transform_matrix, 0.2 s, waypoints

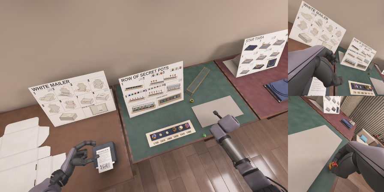R 327 -592 39, 0 0 -100, 13 -99 0, 12, tips 15 34 124, 22 62 125, 5 61 125, -12 43 56, -28 40 51. L 369 171 236, 8 -90 -43, -96 -19 22, 48, tips 15 -15 124, 23 -79 125, 5 -78 126, -11 -41 66, -27 -38 59. Base. Head -17 60. Camera 224 -20 877, 47 -15 -87, -30 -96 0
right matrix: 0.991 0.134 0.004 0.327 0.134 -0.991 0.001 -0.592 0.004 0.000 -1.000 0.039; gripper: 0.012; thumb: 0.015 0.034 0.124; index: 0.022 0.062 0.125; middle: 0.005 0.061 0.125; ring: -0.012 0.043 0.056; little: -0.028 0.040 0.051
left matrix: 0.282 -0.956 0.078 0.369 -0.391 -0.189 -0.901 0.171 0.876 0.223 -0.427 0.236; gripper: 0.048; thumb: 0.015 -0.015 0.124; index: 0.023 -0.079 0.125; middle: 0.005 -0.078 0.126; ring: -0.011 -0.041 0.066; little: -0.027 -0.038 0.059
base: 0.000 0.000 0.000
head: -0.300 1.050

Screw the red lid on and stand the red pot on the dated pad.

right matrix: 0.991 0.133 0.005 0.327 0.133 -0.991 0.001 -0.592 0.005 0.000 -1.000 0.037; gripper: 0.000; thumb: 0.015 0.043 0.121; index: 0.022 0.057 0.123; middle: 0.005 0.056 0.122; ring: -0.012 0.043 0.055; little: -0.028 0.041 0.051
left matrix: 0.282 -0.956 0.078 0.369 -0.391 -0.188 -0.901 0.171 0.876 0.223 -0.427 0.236; middle: 0.005 -0.079 0.125; ring: -0.012 -0.041 0.065
